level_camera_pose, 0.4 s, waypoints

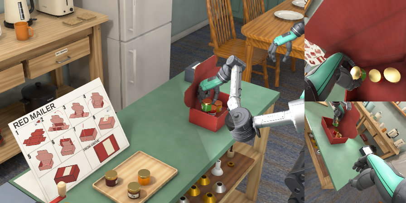R 615 789 1766, 0 100 0, -100 0 6, 31, tips 15 24 125, 21 70 125, 4 70 125, -12 70 121, -27 72 109. L 251 887 1529, 0 100 0, 98 0 -22, 24, tips 16 -20 124, 15 -73 125, 6 -45 63, -10 -43 56, -22 -42 51. Base. Camera 1805, 1 50 86, 100 -1 0
R654697691500600500400500506031t500500500i500500500m500500500r500500500l500500500 L563722632500600500598500478024t500500500i500500500m500500500r500500500l500500500 B500500500

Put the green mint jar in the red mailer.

R654697691500600500400500505031r500499500 L562728632500600500598500478008t500483496i503516496m500501500
